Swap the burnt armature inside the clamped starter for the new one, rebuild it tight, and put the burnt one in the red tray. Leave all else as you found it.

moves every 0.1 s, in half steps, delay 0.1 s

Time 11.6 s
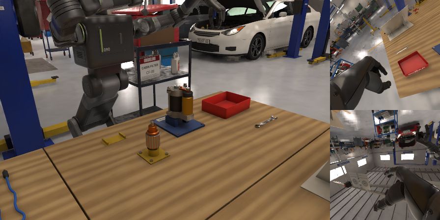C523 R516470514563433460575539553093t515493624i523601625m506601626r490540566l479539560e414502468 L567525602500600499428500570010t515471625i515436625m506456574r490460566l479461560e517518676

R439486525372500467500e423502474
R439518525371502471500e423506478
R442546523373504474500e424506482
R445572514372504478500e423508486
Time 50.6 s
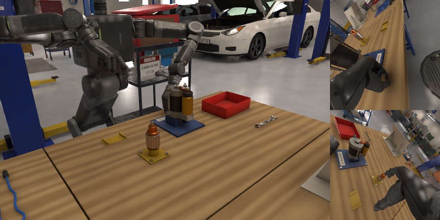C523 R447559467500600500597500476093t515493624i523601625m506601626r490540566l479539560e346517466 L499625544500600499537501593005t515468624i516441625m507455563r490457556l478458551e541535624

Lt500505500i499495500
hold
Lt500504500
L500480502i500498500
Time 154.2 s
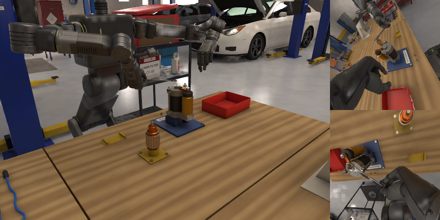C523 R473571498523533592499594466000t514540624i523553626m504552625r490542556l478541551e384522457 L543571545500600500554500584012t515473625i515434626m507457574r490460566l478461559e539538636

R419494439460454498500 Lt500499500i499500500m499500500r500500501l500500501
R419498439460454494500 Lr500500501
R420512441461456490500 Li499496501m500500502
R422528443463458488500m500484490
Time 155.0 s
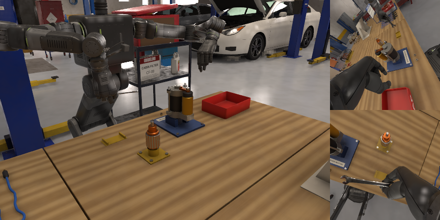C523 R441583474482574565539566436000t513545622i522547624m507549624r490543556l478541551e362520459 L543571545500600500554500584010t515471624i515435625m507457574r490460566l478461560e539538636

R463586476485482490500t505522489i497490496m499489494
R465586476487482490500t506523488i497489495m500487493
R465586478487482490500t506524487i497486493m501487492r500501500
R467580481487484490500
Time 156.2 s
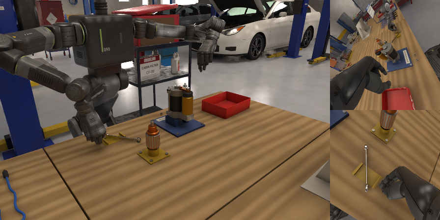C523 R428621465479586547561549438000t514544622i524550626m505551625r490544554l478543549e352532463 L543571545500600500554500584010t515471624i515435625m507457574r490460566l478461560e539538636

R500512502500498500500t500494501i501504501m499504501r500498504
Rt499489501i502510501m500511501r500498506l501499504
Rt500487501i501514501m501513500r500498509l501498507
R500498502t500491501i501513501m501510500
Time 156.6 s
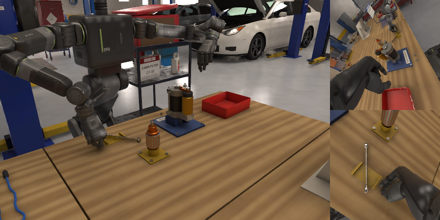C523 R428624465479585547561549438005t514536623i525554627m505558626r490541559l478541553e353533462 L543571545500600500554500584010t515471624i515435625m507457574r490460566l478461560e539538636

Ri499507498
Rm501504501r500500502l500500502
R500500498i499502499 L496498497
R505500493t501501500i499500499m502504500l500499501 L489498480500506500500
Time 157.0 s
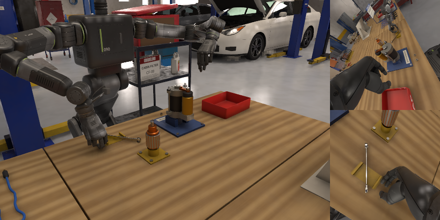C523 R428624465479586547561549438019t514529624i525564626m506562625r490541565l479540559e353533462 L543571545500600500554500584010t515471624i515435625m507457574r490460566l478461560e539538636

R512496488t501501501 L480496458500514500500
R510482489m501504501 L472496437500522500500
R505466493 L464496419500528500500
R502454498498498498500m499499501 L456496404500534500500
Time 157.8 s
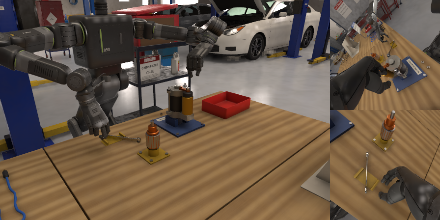C523 R432610463479588542566544440031t515524625i524570626m506570626r490540566l479539560e351530463 L528570513499600501581500558010t515471624i515435625m507457574r490460566l478461560e539539601

R532390517476468484500t500482500i500518500m500517500e491472505 L463496425498528498500
R534382517475466482500t500482500i500518500m500518500 L472496445498522498500
R534380517475464480500t500482500i500517500m500518500 L482496463500514500500
R534382517477464478500 L493496483
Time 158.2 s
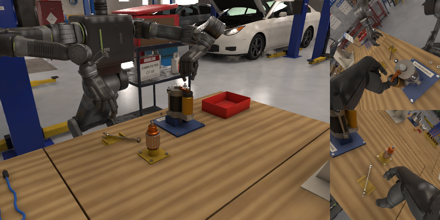C523 R438590464481596523581528448070t515505625i524590626m506589626r490540566l479539560e349525464 L521569499500600501590500543010t515471624i515435625m507457574r490460566l478461560e532536580

R532390517481466479500
R526404514485472479500 L501498504498500500500
R522420512489478482500
R517440509492482487500
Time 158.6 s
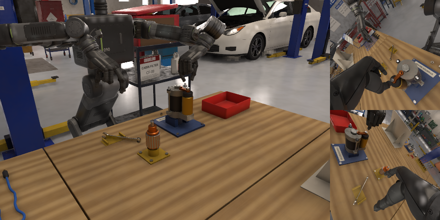C523 R445566466495600504595506469094t515493624i524601626m507601626r490540566l479539560e347521465 L520569496500600500591500540010t515471624i515435625m507457574r490460566l478461560e530535576

R511458508493488491500
R505478505497494495500
hold
hold
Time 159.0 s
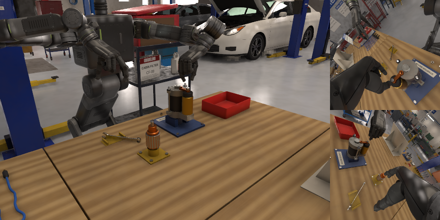C523 R448559467500600500597500476094t515493624i524601626m507601626r490540566l479539560e346520465 L520569496500600500591500540010t515471624i515435625m507457574r490460566l478461560e530535576

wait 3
R501498504
L501498504
hold
hold
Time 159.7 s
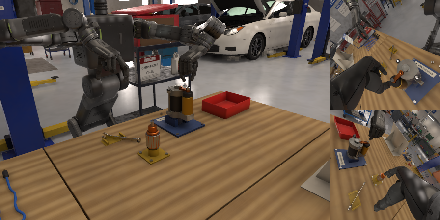C523 R448559467500600500597500476094t515493624i524601626m507601626r490540566l479539560e347520465 L520569496500600500591500540010t515471624i515435625m507457574r490460566l478461560e530535576

hold
R499498504t500503500m500497500
Rt500508500i500494500m500492500
R499500504t500511500i500491500m500489500
Rt500510500i500491499m500489500
Rt500510500i500492499m500489500
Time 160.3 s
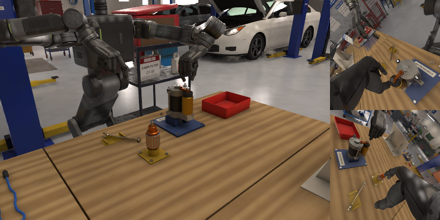C523 R448559467500600500597500476079t515500625i524595626m506594626r490540566l479539560e347520465 L520569496500600500591500540010t515471624i515435625m507457574r490460566l478461560e530535576

Rt500511500i500490500m500488500
Rt500510500i500488500m500488500
Rt500509500i500488500m500488500
Rt500509500i500488500m500487500
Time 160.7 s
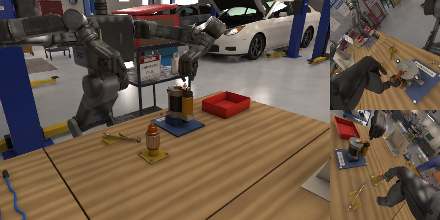C523 R448559467500600500597500476053t515513625i524583626m506579626r490540566l479539560e346520465 L520569496500600500591500540010t515471624i515435625m507457574r490460566l478461560e530535576

Rt500509500i500488500m500487500
Rt500510500i500488500m500494500
Rt500510500i500494500m500496500
Rt500505500i500496500
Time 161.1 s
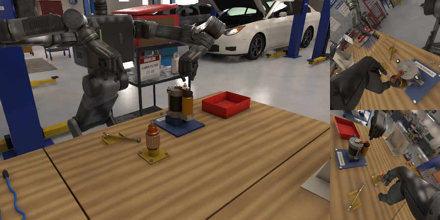C523 R448559467500600500597500476027t515524625i524567626m506565626r490540566l479539560e346520465 L520569496500600500591500540010t515471624i515435625m507457574r490460566l478461560e530535576

Rt500502499i500498499m500497499
R499498504500502500500t501506498i499495499m500496498r500500499l500501499
R499506504500510500500t500502500i500499500m500500499r500499500l501500500e502496500
R499514506500522500500m500501500e502492500
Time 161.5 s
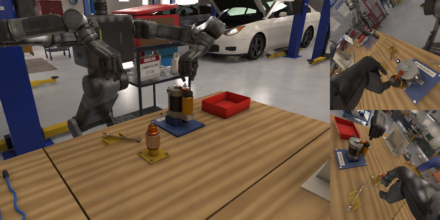C523 R448559467500600500597500475017t515530624i524562625m506562625r490540566l478539559e346520465 L520569496500600500591500540010t515471624i515435625m507457574r490460566l478461560e530535576

R501524508498532500500r500500501l500500501
R498532510498542500500
R498540512500554500500
R498548514500564500500
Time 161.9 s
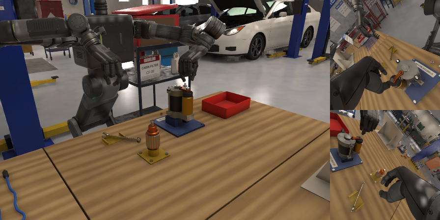C523 R448564468500600500589500455016t515531625i524562625m506563625r490540566l479539560e348519465 L520569496500600500591500540010t515471624i515435625m507457574r490460566l478461560e530535576

R497556516500574500500
R497562518500582500500
R499566518500586500500
R499566518498586500500e617514478
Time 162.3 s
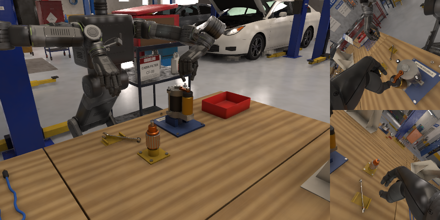C523 R447576471500600500555500417017t515531625i524562625m506563625r490540566l478539560e361520460 L520569496500600500591500540010t515471624i515435625m507457574r490460566l478461560e530535576

R497570516498580500500
R498570514500570500500
R496574514500558500500
R496574510500546500500e560532503
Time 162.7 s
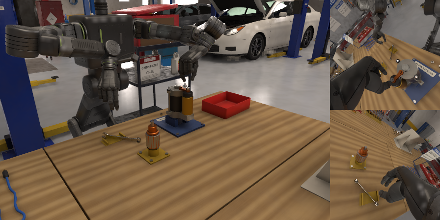C523 R447591474500600500502500400017t515531625i524562625m506563625r490540566l478539560e382526457 L520569496500600500591500540010t515471624i515435625m507457574r490460566l478461560e530535576

R497574506500530500500e548520506
R499574504500516500500
R499572504
R500560502
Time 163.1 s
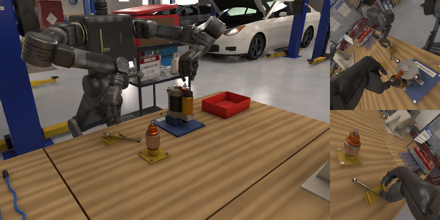C523 R446607475500600500478500403017t515531625i524562625m506563625r490540566l478539560e393532457 L520569496500600500591500540010t515471624i515435625m507457574r490460566l478461560e530535577

R500532502
hold
hold
hold
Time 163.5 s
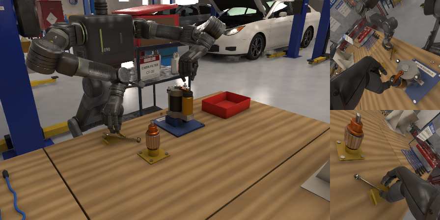C523 R446616475500600500477500403017t515531625i524562625m506563625r490540566l478539560e394537458 L520569496500600500591500540010t515471624i515435625m507457574r490460566l478461560e530535577

hold
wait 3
R500512500
R500526500500498500500
R500530502
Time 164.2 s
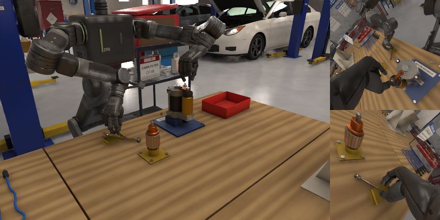C523 R446618475500600500477500403017t515531625i524562625m506563625r490540566l478539560e394537458 L520569496500600500591500540010t515471624i515435625m507457574r490460566l478461560e530535577

R500524502
R500522502
R500520502
R500510502
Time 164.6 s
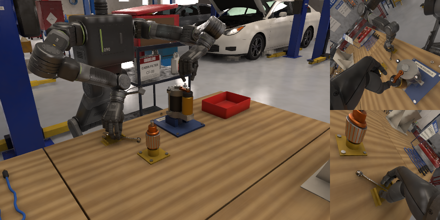C523 R446623475500600500478500402017t515531625i524562625m506563625r490540566l478539560e395541459 L520569496500600500591500540010t515471624i515435625m507457574r490460566l478461560e530535576

Rt500504500i500497500m500498501
Rt500506500i500495500m500496501
Rt500506500i500495500m500495500
Rt500506500i500494500m500494500
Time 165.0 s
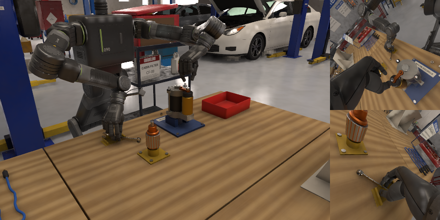C523 R446624475500600500478500402009t515535625i524559626m506560626r490540566l478539560e395542459 L520569496500600500591500540010t515471624i515435625m507457574r490460566l478461560e530535577

Rt500505500i500494500m500494500
Rt500506500i500494500m500495500
Rt500503499i499498499m500499499
Rt501509497i499497498m500498498r500500499l500500499
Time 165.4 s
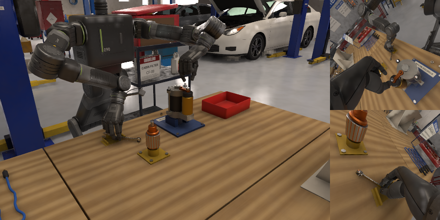C523 R446624475500600500478500402001t515538626i524554626m507555626r490540566l478539560e395542459 L520569496500600500591500540010t515471624i515435625m507457574r490460566l478461560e530535577

Rt501515494i498494497m499495497r500500497l501500497
Rt502517494i498492497m499493497
Rt501515494m499492496r500500497l501501497
Rr500500497l501500497
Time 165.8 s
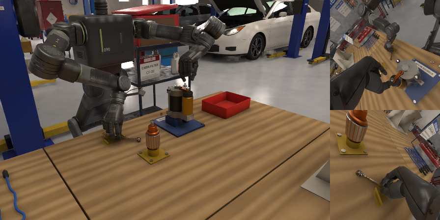C523 R446625475500600500478500402000t515540625i524555626m506555625r490540564l479539557e395542459 L520569496500600500591500540010t515471624i515435625m507457574r490460566l478461560e530535577

Rr500500497
Rr500500497l500500498
hold
Rt502515495r500501497l500500498
R500488502
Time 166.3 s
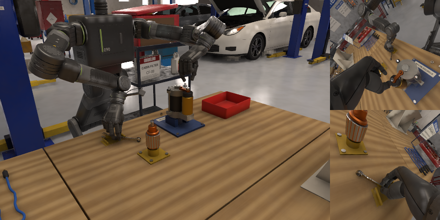C523 R446625475500600500478500402000t515540624i523555626m506555625r490540560l479540554e395542459 L520569496500600500591500540010t515471624i515435625m507457574r490460566l478461560e530535577

R500478502r500501498l500501498
R500472502
R500470502m500493497r499501499
R500468502502506500500
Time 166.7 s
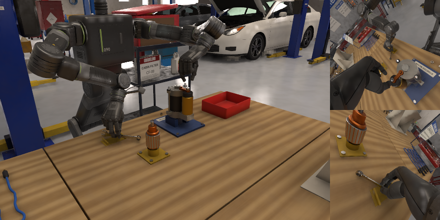C523 R446621475500600500478500402000t515540625i523555626m506555625r490541557l479540552e395540458 L520569496500600500591500540010t515471624i515435625m507457574r490460566l478461560e530535577

R498466502504514499500r500501499l500501499
R496474499509528497500
R494486499511542496500
R492494501515556494500r499501499
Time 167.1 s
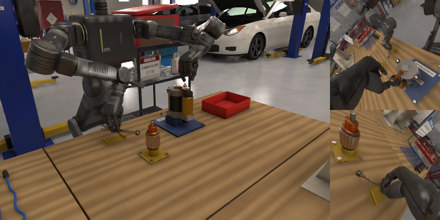C523 R446615475501600503468503405000t515540625i523555626m507555625r490542556l478541551e393538458 L520569496500600500591500540010t515471624i515435625m507457574r490460566l478461560e530535577

R490496500518566491500
R488496500518574487500
R488498500515576482500
R488498502513576482500e462506498
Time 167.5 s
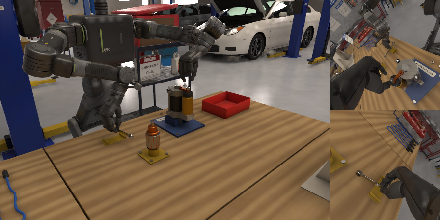C523 R445615475512599512430517431000t515540625i524555626m507555625r490543556l478542551e389540458 L520569496500600500591500540010t515471624i515435625m507457574r490460566l478461560e530535577

R488498502511574480500e460504500
R489496504507574479500e453508501
R489496506506574477500e451508502
R489498506502574476500e451504502
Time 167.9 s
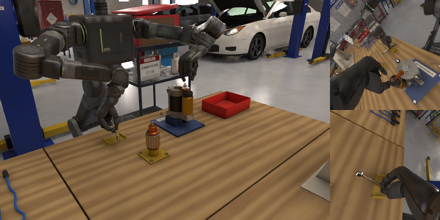C523 R443615475532594507408533479000t515540625i524555626m507555625r489543556l478542551e380542458 L520569496500600500591500540010t515471624i515435625m507457574r490460566l478461560e530535577

R489498506499576478500
R489498508496576477500
R491498509493574479500
R493498509491568482500
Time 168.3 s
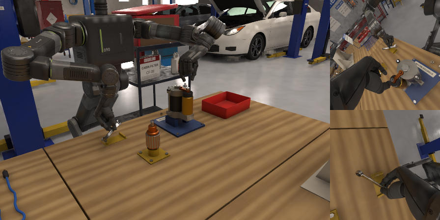C523 R442614475545588488414547523000t515540625i524555626m507555625r489543556l478542551e370543459 L520569496500600500591500540010t515471624i515435625m507457574r490460566l478461560e530535576

R496496510490560484500
R497498508492548489500
R497498506491538491500
R497498506493528493500
